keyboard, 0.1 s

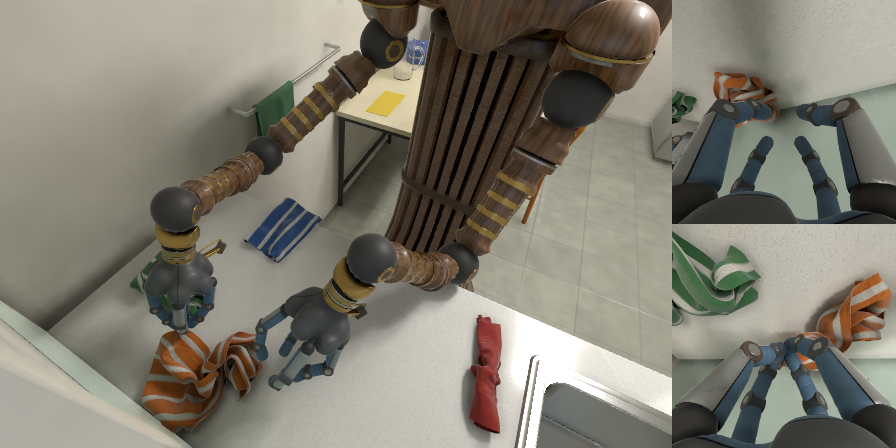R -331 697 334, -18 94 -30, 28 -25 -93, 0, tips 0 -7 178, 14 -1 180, 0 13 179, -13 -2 181. L -102 662 232, -57 74 -34, 81 47 -34, 56, tips 0 38 179, 38 0 178, 0 -37 179, -37 0 179. Camera 1701, 0 75 67, 100 0 0

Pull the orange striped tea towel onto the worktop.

R> r2 w2 x1 L> x1
